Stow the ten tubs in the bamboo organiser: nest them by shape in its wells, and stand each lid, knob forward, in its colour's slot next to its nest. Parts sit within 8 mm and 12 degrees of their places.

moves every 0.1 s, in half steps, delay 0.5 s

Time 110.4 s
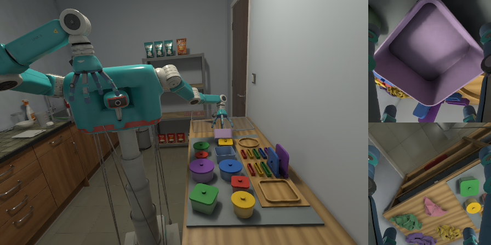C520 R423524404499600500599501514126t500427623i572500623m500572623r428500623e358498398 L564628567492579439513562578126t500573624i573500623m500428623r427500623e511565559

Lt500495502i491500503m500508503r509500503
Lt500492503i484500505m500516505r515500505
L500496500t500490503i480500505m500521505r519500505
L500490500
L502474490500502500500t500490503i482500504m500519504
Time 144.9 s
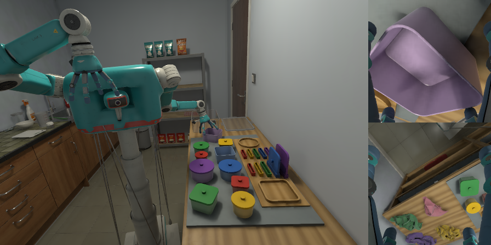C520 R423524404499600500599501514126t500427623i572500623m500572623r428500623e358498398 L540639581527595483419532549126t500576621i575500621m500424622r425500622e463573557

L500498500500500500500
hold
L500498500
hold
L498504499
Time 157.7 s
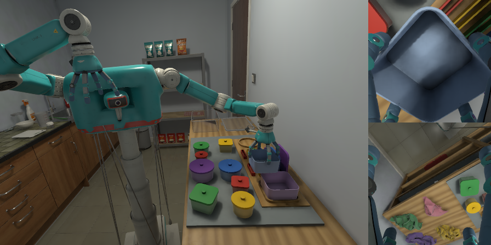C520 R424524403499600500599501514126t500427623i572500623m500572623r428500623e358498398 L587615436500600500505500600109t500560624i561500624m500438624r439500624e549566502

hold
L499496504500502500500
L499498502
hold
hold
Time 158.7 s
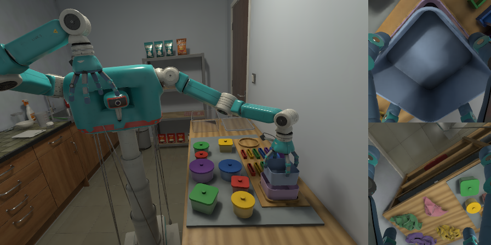C520 R423524403499600500599501514126t500427623i572500623m500572623r428500623e358498398 L596618420500600499507501600109t500560624i561500624m500438624r439500624e550561476

hold
L499508502498500499500
L501522503m499518502
L501542503
L499558502m499517502
L497554501m499517502
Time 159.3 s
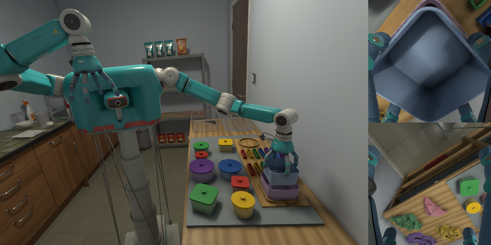C520 R423524403499600500599501514126t500427623i572500623m500572623r428500623e358498398 L596618420500600499507501600109t500560624i561500624m500438624r439500624e550561477

L499540502m499517502
L500524500m499518502
L499514502t500493501i488500502m499513502r513500502
Lt500498501i496500501m500504501r504500501
L499496502t500501500i501500500m500499500r499500500
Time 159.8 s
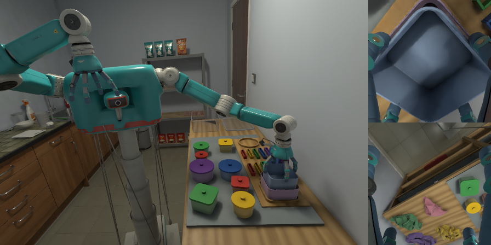C520 R423524403499600500599501514126t500427623i572500623m500572623r428500623e358498398 L596627420500600499507501600109t500560624i561500624m500438624r439500624e548563475

Lt500502500i502500500m500498500r498500500
Lt500503500i503500500m500497500r497500500
Lt500503500i503500500m500497500r497500500
Lt500504500
Li502500500
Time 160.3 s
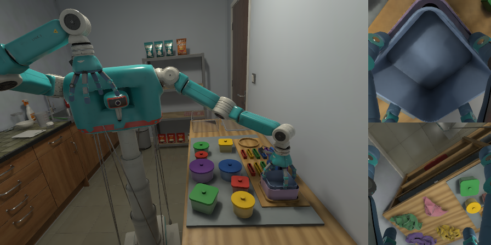C520 R423524403499600500599501514126t500427623i572500623m500572623r428500623e358498398 L596634420500600499507501600109t500561624i561500624m500438624r438500624e546565471

Lr499500500
Lt500501500i502500500m500499500r499500500
Lt500503500i503500500m500497500r497500500
Lt500504499i505500499m500495499r495500499
Lt500504499i505500499m500495499r495500499
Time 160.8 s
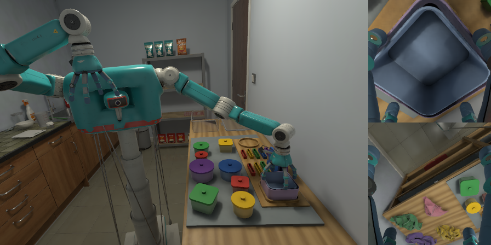C520 R423524403499600500599501514126t500427623i572500623m500572623r428500623e358498398 L596634420500600499507501600120t500567624i566500624m500433624r433500624e546565472

hold
Lt500502500
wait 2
L500486500
L499472502498502499500
L493460506498506499500
L485454511500512500500t500495500i495500500m500505500r505500500
L472464517500522500500t500488500i488500500m500513500r513500500
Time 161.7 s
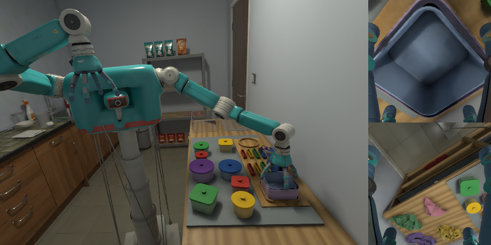C520 R423524403499600500599501514126t500427623i572500623m500572623r428500623e358498398 L596634420500600499507501600126t500573623i573500623m500427623r428500623e546565472

L461482523499532502500t500488500i488500500
L455492525499536502500t500490500i489500500m500511500r511500500
L455494525499536502500t500493500i489500500m500511500r512500500
L455494525499536502500t500495500i489500500m500512500r512500500
L455494525497536501500t500495500i489500500m500512500r512500500
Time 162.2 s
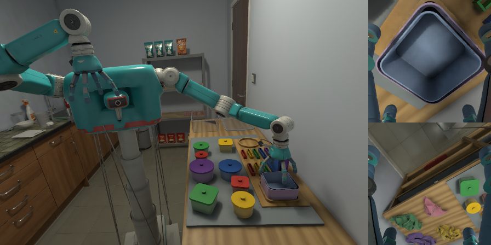C520 R423524403499600500599501514126t500427623i572500623m500572623r428500623e358498398 L594625421501600498514502599126t500570623i570500623m500430623r430500623e548564478

L456496523497536501500t500494500i489500500m500512500r512500500
L456496523499536502500t500493500i488500500m500512500r512500500
L456496523499534502500t500492500i488500500m500512500r512500500
L456498523499534502500t500491500i488500500m500512500r512500500
L456498523499536502500t500491500i488500500m500512500r512500500e492502536
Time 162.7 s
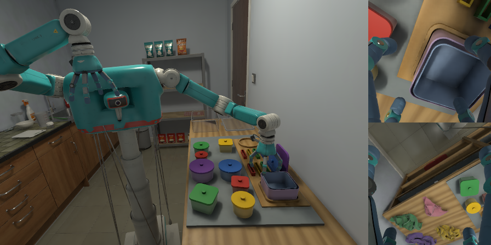C520 R423524403499600500599501514126t500427623i572500623m500572623r428500623e358498398 L582623428500600497546502589093t500556624i552500623m500449623r450500623e548567493

L455496525498536499500t500489500i487500500m500512500r512500500
L457496526498536499500t500488500i487500500m500512500r511500500
L457498526499536502500t500487500i494500500m500506500r506500500
L456498523499536502500t500487500i494500500m500505500r505500500
L456498523499536502500t500497499i495500499m500504499r504500499
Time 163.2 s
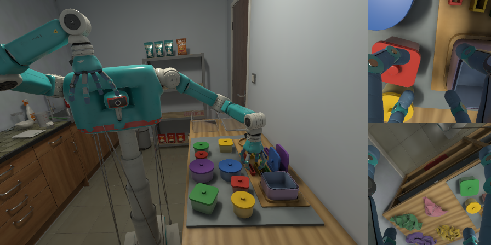C520 R423524403499600500599501514126t500427623i572500623m500572623r428500623e358498398 L569623434498600497573503568065t500544624i535500623m500466623r466500623e548567504

L456498523499534502500t500495497i489500496m500510496r510500496
L456500523499534502500t500498499i498500499m500502499r502500499
L456500523498536499500t500493499i494500498m500506498r506500498
L456500523498536499500t500491498i491500496m500509496r509500496
L458500524499536502500t500489496i487500494m500513494r513500494
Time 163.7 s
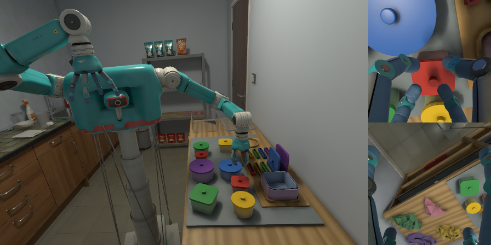C520 R423524403499600500599501514126t500427623i572500623m500572623r428500623e358498398 L557623440497600496592504538035t500526624i523500624m500478624r478500623e547566514

L457500526499536502500t500502501i505500502m500495502r495500502
L455500525499536502500t500504503i511500505m500489505r489500505e496496520
L456500523499536502500i512500505r488500505
L456500523498536499500m500494502
L458500524498534499500
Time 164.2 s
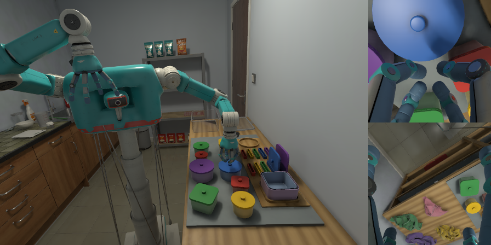C520 R423524403499600500599501514126t500427623i572500623m500572623r428500623e358498398 L545624447497600497600504505017t500518621i512500620m500488620r488500620e546563521

L455502525499536502500
L456502523499536502500
L456502523499536502500
L456504523499536502500
L458504524498536499500e495500507
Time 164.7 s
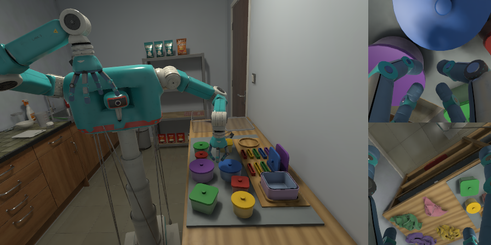C520 R423524403499600500599501514126t500427623i572500623m500572623r428500623e358498398 L533625453496600497596504471027t500520623i520500623m500480623r480500623e546560526

L458504524498534499500
L461506521499530502500
L472508517499524502500
L484504509500514500500
L495500502
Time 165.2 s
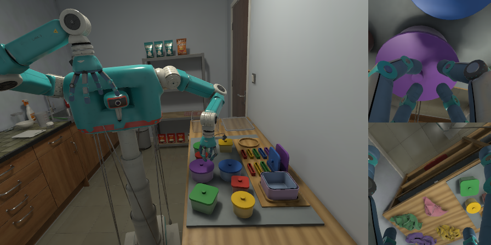C520 R423524403499600500599501514126t500427623i572500623m500572623r428500623e358498398 L520626460495600499578503437027t500520623i520500623m500480623r480500623e546558528

hold
hold
hold
hold
hold
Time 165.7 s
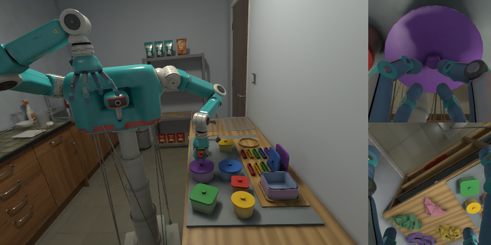C520 R423524403499600500599501514126t500427623i572500623m500572623r428500623e358498398 L513628464494600499565503424027t500520623i520500623m500479623r479500623e546558529

L500498500
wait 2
L501512496498500499500
L500526494t500496500i496500500m500504500r504500500
L500534496t500495500i495500500m500505500r505500500
L501536498t500495500i495500500m500505500r505500500
L500524500t500495500i494500500m500505500r505500500
Lt500495500i494500500m500505500r505500500
Lt500499500i499500500m500502499r502500499
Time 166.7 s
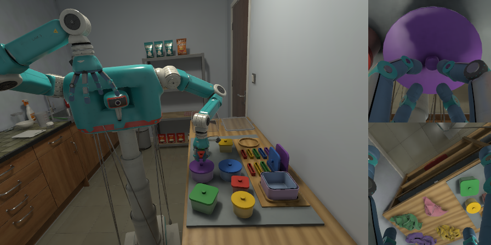C520 R423524403499600500599501514126t500427623i572500623m500572623r428500623e358498398 L514630463494600499565503424027t500520623i520500623m500479623r479500623e546559528

Lt500490494i484500491m500518490r517500490
L499498502t500480486i471500479m500530478r529500479
L502488501t500477483i468500474m500534473r532500474e500498506
L521468491500498496500t500476482i466500471m500535470r534500471
L541454478498500488500t500476482i465500471m500536470r535500471
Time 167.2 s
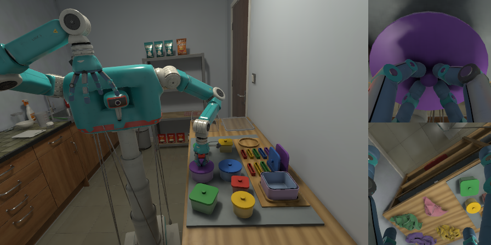C520 R423524404499600500599501514126t500427623i572500623m500572623r428500623e358498398 L514636462495600499565502424016t500514624i515500624m500484624r485500624e544562527

L566456464499500482500i465500470
L584466456498500478500t500476482
L590472459499500476500e521480470
L592470464498500473500e517480474
L594470469499500471500e517476479
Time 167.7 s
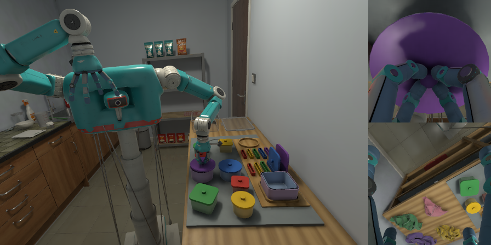C520 R423524404499600500599501514126t500427623i572500623m500572623r428500623e358498398 L517632461497600498566500425012t500512622i513500622m500486622r487500622e545561527

L598470475497500469500
L598470481498500467500
L599468490498500467500
L599468501496500466500e508470501
L596470513497500464500e506470513
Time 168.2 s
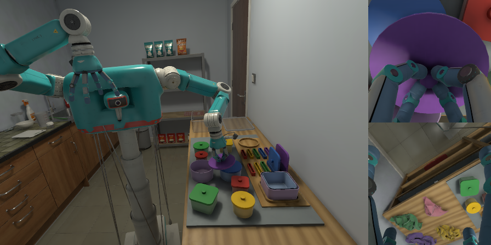C520 R423524403499600500599501514126t500427623i572500623m500572623r428500623e358498398 L541623450520598497564485425012t500512622i513500622m500486622r487500622e551554520

L595470525497500464500e502470516
L594470534497500464500
L587472546497500464500
L583472557497500464500
L577474566497500464500e490474541
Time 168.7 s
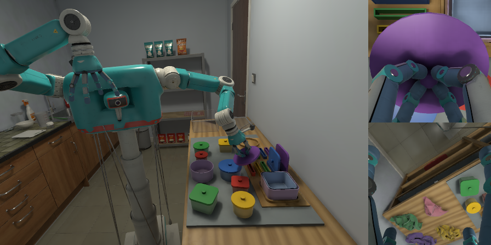C520 R423524403499600500599501514126t500427623i572500623m500572623r428500623e358498398 L569615446549587495556464426012t500512622i513500622m500486622r487500622e555545517

L571476574499500465500e485486542
L566480583498498467500
L561482585497498469500
L555492589499500471500
L548504590498500473500
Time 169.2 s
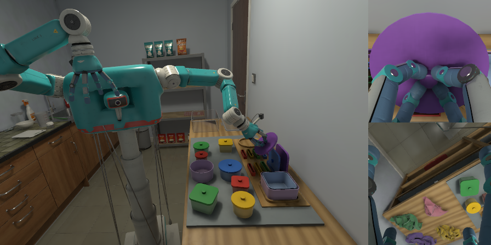C520 R423524403499600500599501514126t500427623i572500623m500572623r428500623e358498398 L596606460577563493539444427012t500512622i513500622m500486622r487500622e555534526

L541528586497500475500
L534554576498500478500
L527576562499500482500
L518586546499500487500
L510580530501500492500
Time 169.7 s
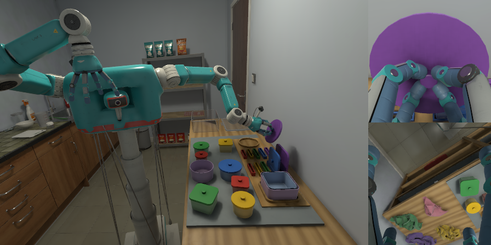C520 R423524403499600500599501514126t500427623i572500623m500572623r428500623e358498398 L612603481591541493524435428012t500512622i513500622m500486622r487500622e550532536

L506564517500502496500
L503536510
L499510504500500500500
L499498502
hold
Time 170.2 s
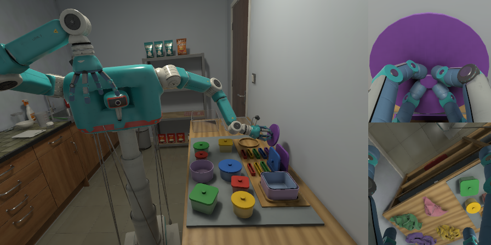C520 R424524404499600500599501514126t500427623i572500623m500572623r428500623e358498398 L620622498596525493513430429012t500512622i513500622m500486622r487500622e542550541

L500498500
L499506497501498498500
L497514497
L496514499501498498500
L500508500
